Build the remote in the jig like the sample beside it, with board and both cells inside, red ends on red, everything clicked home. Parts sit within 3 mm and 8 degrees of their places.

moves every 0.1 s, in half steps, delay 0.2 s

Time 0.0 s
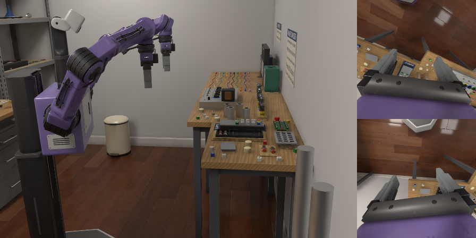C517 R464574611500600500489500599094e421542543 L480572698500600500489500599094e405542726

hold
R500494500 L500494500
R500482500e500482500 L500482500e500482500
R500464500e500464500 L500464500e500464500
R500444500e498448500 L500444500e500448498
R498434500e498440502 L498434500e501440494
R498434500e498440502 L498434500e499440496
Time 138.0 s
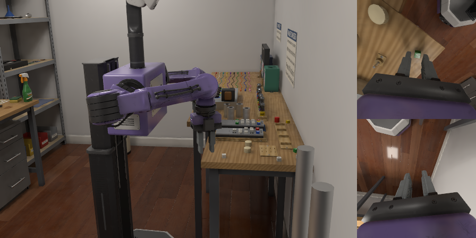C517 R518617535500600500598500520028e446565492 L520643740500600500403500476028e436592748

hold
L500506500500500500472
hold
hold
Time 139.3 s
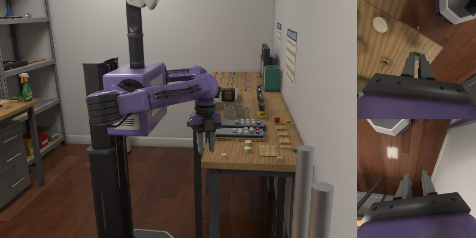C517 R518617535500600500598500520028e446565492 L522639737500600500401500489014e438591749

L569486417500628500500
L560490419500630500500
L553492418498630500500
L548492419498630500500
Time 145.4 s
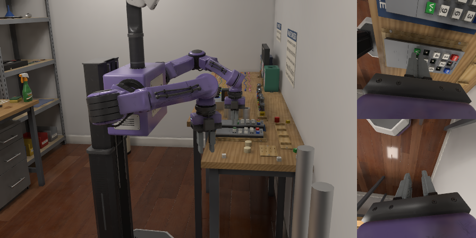C517 R518617535500600500598500520028e446565492 L560635665500600500598500481005e520565737

L455510350500596500500e574498390
L451512344498606500500e572508376
L451514340498614500500e566516367
L451514340498614500500e556524361
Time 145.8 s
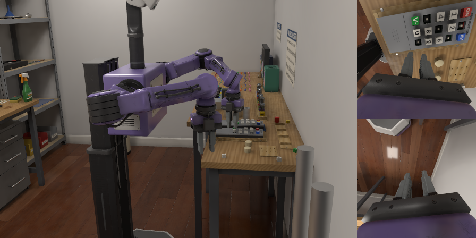C517 R518617535500600500598500520028e446565492 L555634646500600501585500447028e530563724

L451516340498610500500e546530359
L452518346498598500500e534534359
L454522358498582500500e521536368
L463530383498560500500e512538392
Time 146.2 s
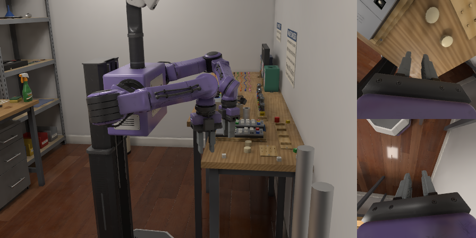C517 R518617535500600500598500520028e446565492 L547636621500600501539501408028e539566703

L474536419498538498500
L487534452498520498500
L494524479
hold
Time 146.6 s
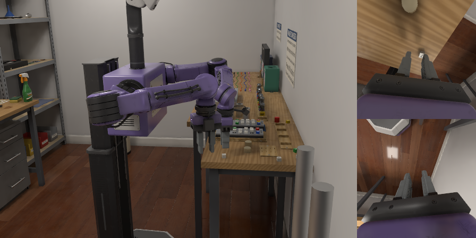C517 R518617535500600500598500520028e446565492 L541640601499600501502501400028e542571684

hold
hold
hold
L500510500500502500500
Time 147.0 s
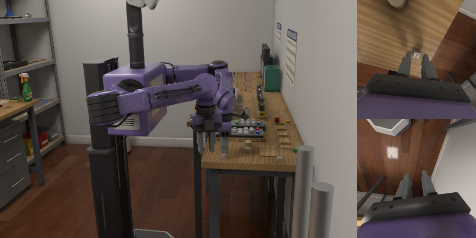C517 R518617535500600500598500520028e446565492 L540643599500600500498500400028e542573681

L500518498500504500500
L500522498
L500520500
L500512500500502500500
L500506500500502500472
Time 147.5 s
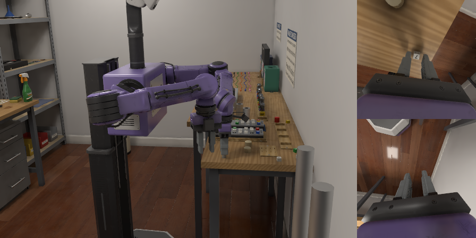C517 R518617535500600500598500520028e446565492 L540645598500600500497500400028e542575681

hold
hold
hold
L500498500
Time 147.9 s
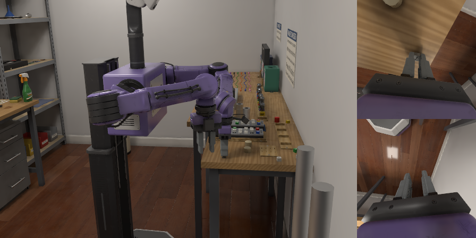C517 R518617535500600500598500520028e446565492 L540647598500600500496500400014e542575681

L500482502
L504462509500496500500e500484510
L512446528500476500500
L520440553500450500500
L532450579500416500500e493446577
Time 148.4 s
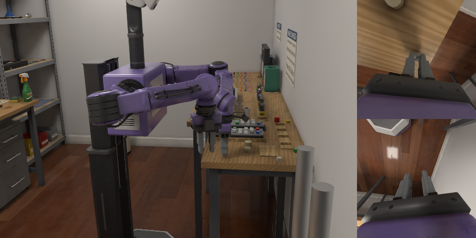C517 R518617535500600500598500520028e446565492 L541643599500600500497500400014e542574681

L539462596500390502500e487446590
L541476604500372502500e481452593
L540484602500364502500e476454588
L539490596500360502500e473456581
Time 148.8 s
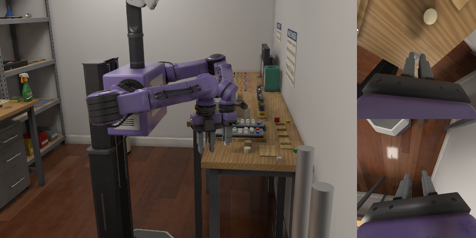C517 R518617535500600500598500520028e446565492 L545636611500600500540499408014e541567691

L538492592502360502500e470456575
L538492590502360502500e468460567
L536492589502360500500e467464561
L536490589500360500500e464468564
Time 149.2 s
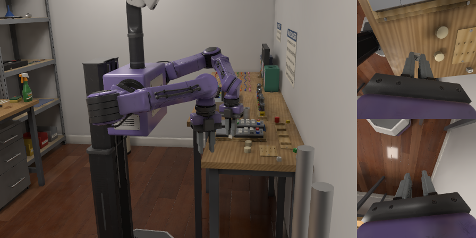C517 R518617535500600500598500520028e446565492 L552634626500600500592500460014e537560705

L536490589500360500500e463472560
L538490592500360500500e460472559
L539492596500362502500e458476557
L541492604500362502500e454480558
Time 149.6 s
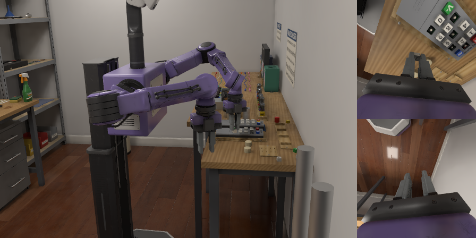C517 R518617535500600500598500520028e446565492 L557633640500600499594500534014e532554715

L544496610500366500500e454488558
L541508604502386500500e461500552
L536522591502412500500
L524534562502446500500
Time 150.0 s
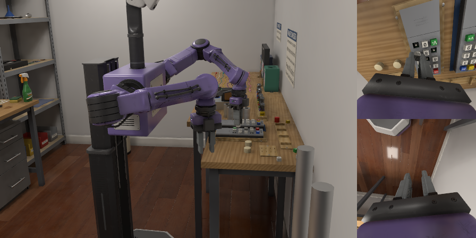C517 R518617535500600500598500520028e446566492 L564632656500600499546501589014e525551725

L515536534
L507528513
hold
hold
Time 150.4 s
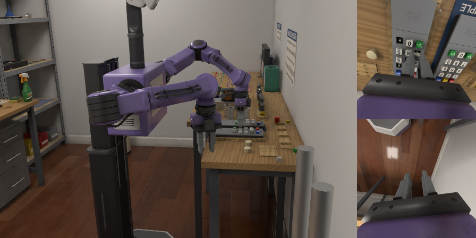C517 R518617535500600500598500520028e446565492 L567636666500600500517500599014e521553730

hold
hold
L498502500
L498504500
L498508500
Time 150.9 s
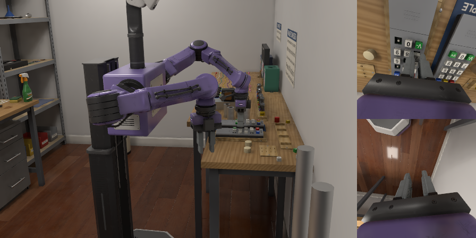C517 R518617535500600500598500520028e446565492 L568638666500600500517500599014e522553730

L498510500
L500510500
L500508500
hold
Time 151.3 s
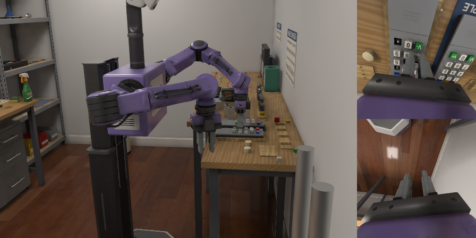C517 R518617535500600500598500520028e446565492 L567639666500600500517500599014e522554730

hold
hold
L500500500500500500510
L500500500500500500505
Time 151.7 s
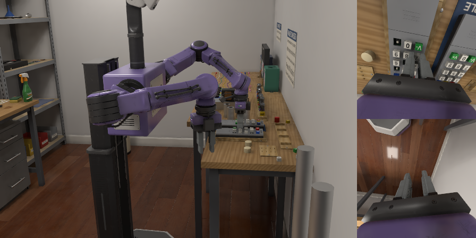C517 R518617535500600500598500520028e446565492 L567640666500600500517500599014e522554730

L500498500
L500494500
L500490500
L500490500
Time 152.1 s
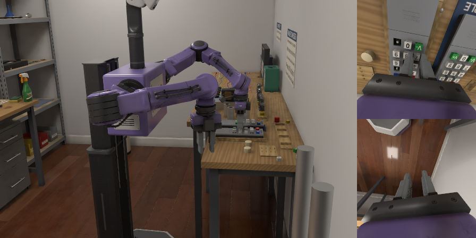C517 R518617535500600500598500520028e446565492 L567640666500600500517500599019e522554730

L500494500500500500488
hold
L500502500
L500510500
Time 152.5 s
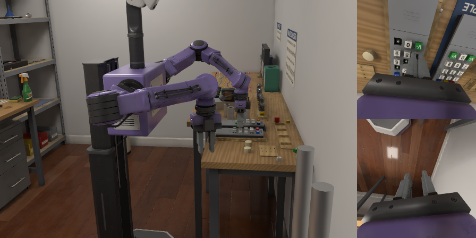C517 R518617535500600500598500520028e446565492 L567638666500600500517500599005e522553730

L500522500
L500532500
L500536500
L500536502e508520500
L500530500e506518501
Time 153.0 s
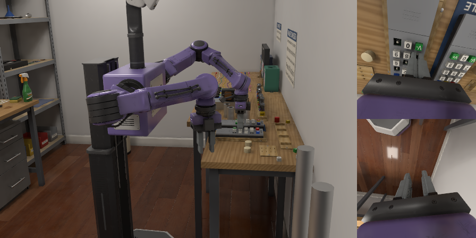C517 R518617535500600500598500520028e446565492 L567640666500600500517500599005e522554729

L500514502
L500494500
L502476500
L505460495
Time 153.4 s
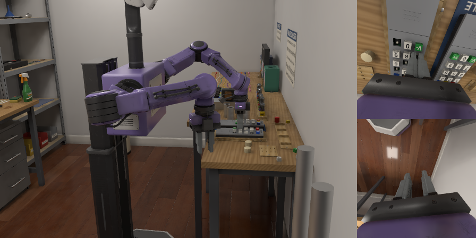C517 R518617535500600500598500520028e446565492 L567640666501600500517499599005e523554730

L515446481
L528444464
L548448442e532476443
L569452423500500500523e546480420
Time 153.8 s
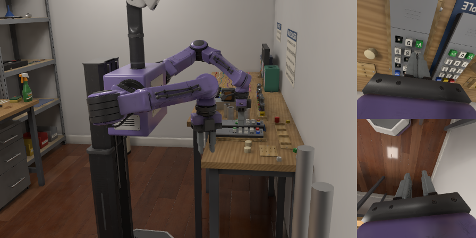C517 R518617535500600500598500520028e446565492 L568636665500600500517500599005e522552729

L583454404e555486396
L593456390e558494377
L594458386e552502370
L589460391e546512371
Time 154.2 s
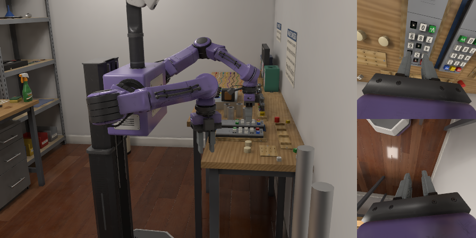C517 R518617535500600500598500520028e446565492 L578628655500600501517499599028e528549718

L574468410
L556476432
L533486459
L517494480
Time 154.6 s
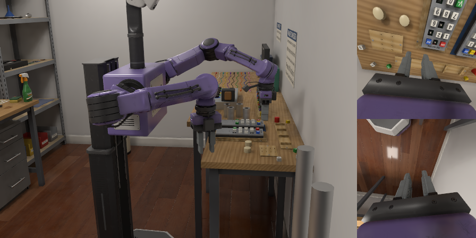C517 R518617535500600500598500520028e446565492 L592621639499600501517500599028e536550698

hold
hold
hold
hold
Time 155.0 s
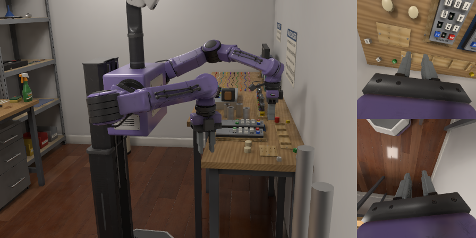C517 R518617535500600500598500520028e446565492 L596620633500600500517500599028e537551692

B500500496
B502500483
B503500464
L499500496 B505500447
R497502494 B505500436
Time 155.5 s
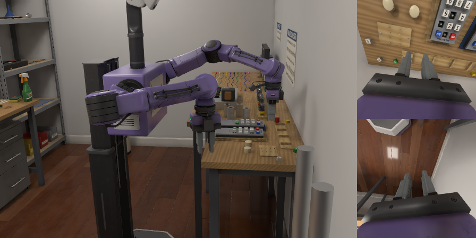C517 R517617534500600500598500519028e444565492 L596620631500600500518500598028e538551690

L499498494 B506500433
B505500436
B505500446
B503500461
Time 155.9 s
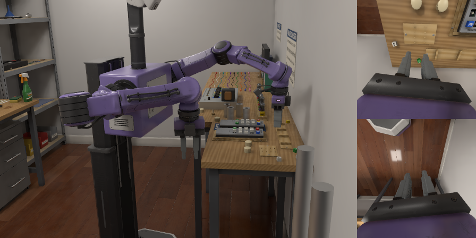C517 R502617521500600500600500502028e423566493 L597620604500600500534500594028e549551672

R502498502 L501500504 B502500480
hold
R503498504 L501500506
R503500504
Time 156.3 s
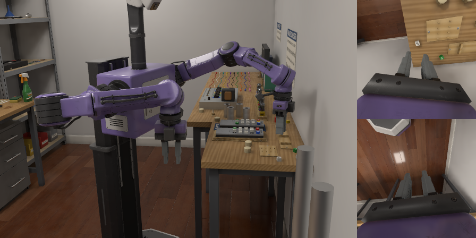C517 R490617514500600500599500490028e408566496 L594620585500600500545500589028e555551658

hold
hold
hold
hold
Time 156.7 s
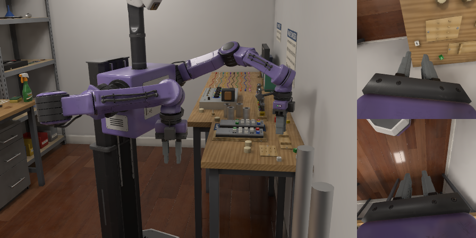C517 R491617515500600500599500490028e409565496 L594620586500600500545500589028e555551659

L512510512500492498497
L527522525499482496500
L550540547497458494500
L572554566496436491500
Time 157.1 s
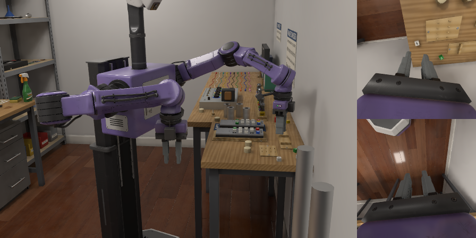C517 R491617515500600500599500490028e409565496 L594620586500600500545500589028e555551659

L587566581497416486500e510516533
L592572586499406484500e511520524
L585574581499412484500
L573570569500428488500
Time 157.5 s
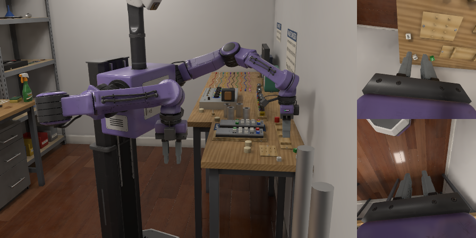C517 R491617515500600500599500490028e409565496 L604627594505600499518500598025e557552663

L550564549500452492500
L530554531501474494500
L515536515
hold
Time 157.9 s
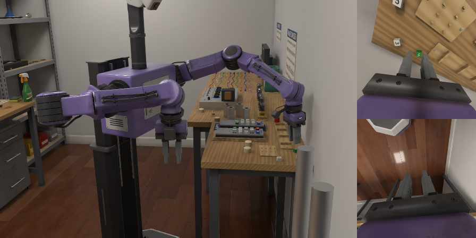C517 R491617515500600500599500490028e409565496 L616639606511599503475500597025e558556665

hold
L500500500500500500500
L500500500
hold
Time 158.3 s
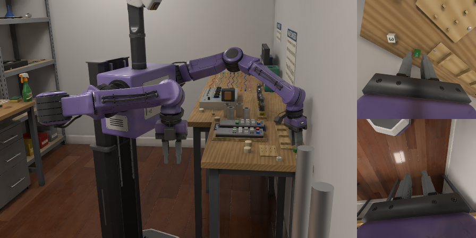C517 R491617515500600500599500490028e409565496 L618643608513599504471500596025e559558664

L500502500
L498508500
L498516502500502500500
L498520502
L500520502
hold
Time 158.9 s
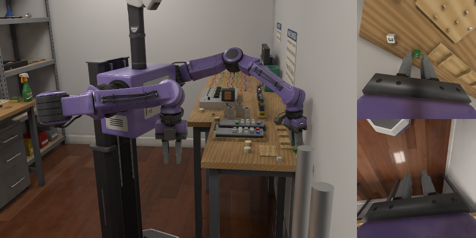C517 R491617515500600500599500490028e409565496 L617644608512599504471500596025e559558664

L500506500500500500475
hold
hold
hold
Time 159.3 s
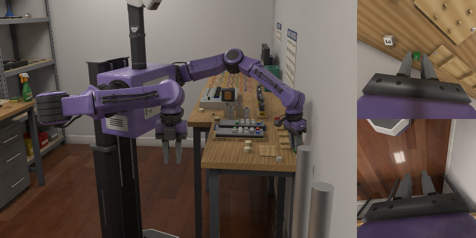C517 R491617515500600500599500490028e409565496 L618647608512599504472500596023e559559664

L498498500
L498480500
L493462505500506500500e498482521
L479446516500534500500e496470552
L463442530500570500500e494466583
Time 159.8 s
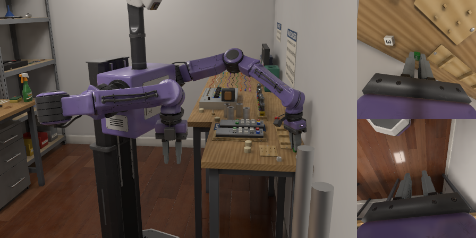C517 R491617515500600500599500490028e409565496 L617645608512599504472500596014e559559664

L448454539500604500500e492476605
L441466542500626500500e490492616
L439480542500636502500e489510612
L441486542500640502500e488522604
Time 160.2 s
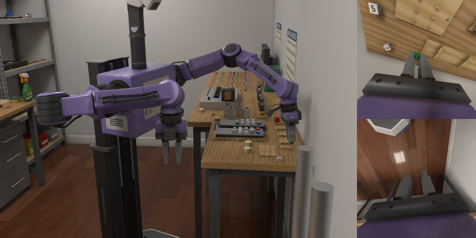C517 R491617515500600500599500490028e409565496 L612637612513599499508500600014e558554674

L444490539500642502500e487530592
L446492539500642500500e487536582
L446494537500642500500
L448496537500640500500
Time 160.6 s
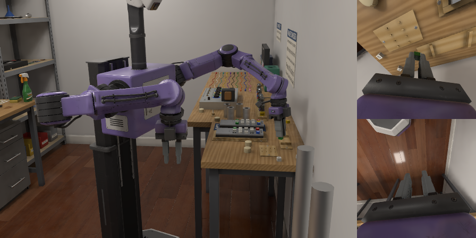C517 R491617515500600500599500490028e409565496 L603635619508599490574500567014e556556691

L448496537500642500500
L450496536500642500500e486530545
L450496538500642500500
L452494538500642500500
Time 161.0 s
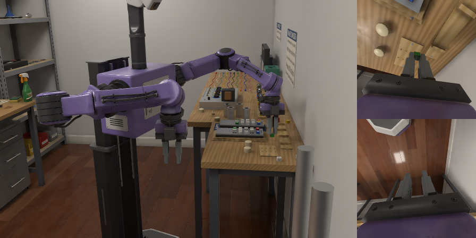C517 R491617515500600500599500490028e409565496 L594634624500599487600500497014e554561702

L453494540500640500500
L452494538500642500500
L455496539500640500500e490518522
L455494539500642500500e490518522
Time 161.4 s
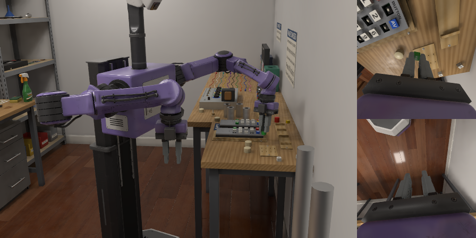C517 R491617515500600500599500490028e409565496 L587633630491599491570500429014e552565707

L455496541500642500500e488520525
L455494543500642500500
L453494544502640500500
L453494544502640500500
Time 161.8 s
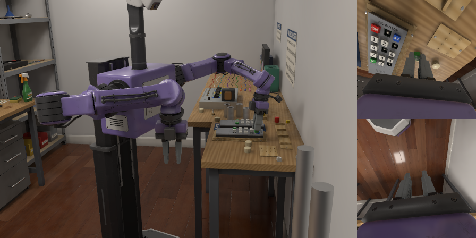C517 R491617515500600500599500490028e409565496 L580633636487599499501499400014e550568711

L452494544502640500500
L450494546500642502500
L446496549500642502500
L443500552500638502500
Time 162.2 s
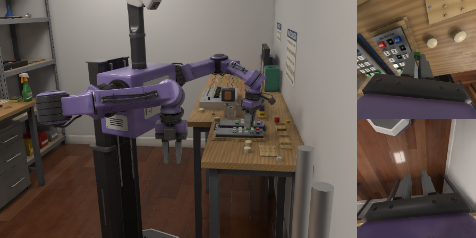C517 R491617515500600500599500490028e409565496 L572632643491599509432500427014e547569716

L441512552502626500500
L442524550502608500500
L456534537502574500500
L474536521500542502500
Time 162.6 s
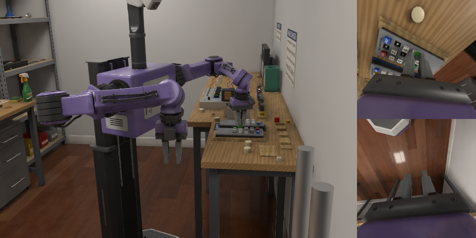C517 R491617515500600500599500490028e409565496 L563632651499599512400500491014e541572724

L487528509
hold
hold
hold
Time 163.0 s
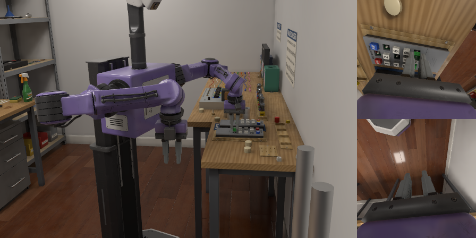C517 R491617515500600500599500490028e409565496 L559637655502599513401500517014e536576728

hold
L500502500
L502504500
L502508500
L500510500
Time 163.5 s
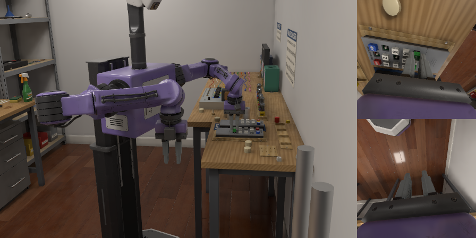C517 R491617515500600500599500490028e409565496 L559638655502599513401500517014e535576729

L500510500
L500508500
hold
L500502500
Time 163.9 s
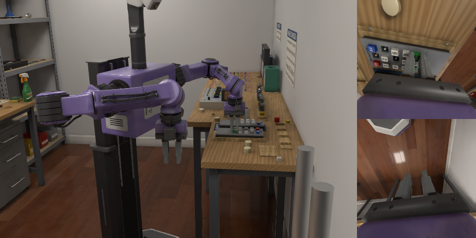C517 R491617515500600500599500490028e409565496 L559639655502599513401500517014e536576728

hold
hold
L500500500500500500510
L500500500500500500505
hold
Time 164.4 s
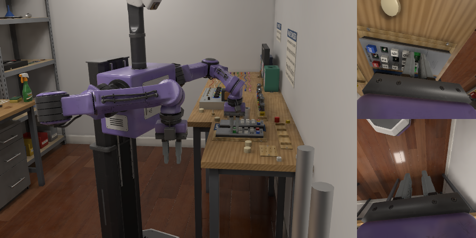C517 R491617515500600500599500490028e409565496 L559640655502599513401500517020e536576728

hold
L500498500496500499500
L500492500490500500500
L500490500482500501500
L500492498478500504500
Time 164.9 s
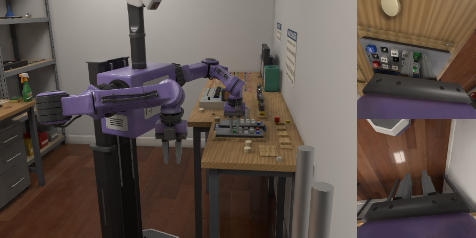C517 R491617515500600500599500490028e409565496 L559640655502599512401500517019e536576729

L500496500480500504500
hold
hold
hold
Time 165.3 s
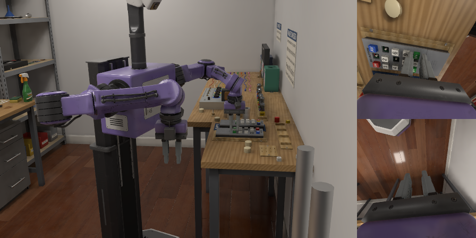C517 R491617515500600500599500490028e409565496 L559638655501600503401500517019e531578732

L498500500500500500488
hold
hold
L500500500
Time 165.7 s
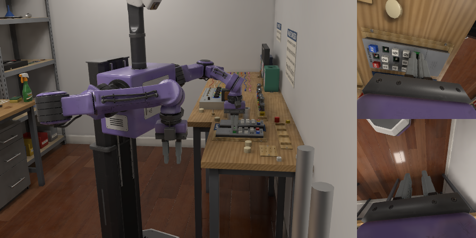C517 R491617515500600500599500490028e409565496 L559638655500600500401500517005e529578733

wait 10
L500502500e500508500
L500510500
L500520500
L500528502e500500500
